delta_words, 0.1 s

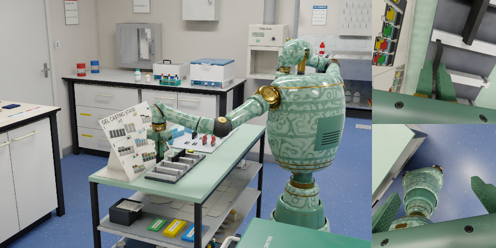R 598 505 2465, 0 100 0, 86 0 50, 110. L -122 660 1791, 1 100 1, 92 0 -40, 7. Base. Camera 741, 0 28 96, 100 0 0

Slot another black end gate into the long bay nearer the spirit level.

R right 0 L left 1 down 2 near 1 tipaway 0 close 7 B500500500
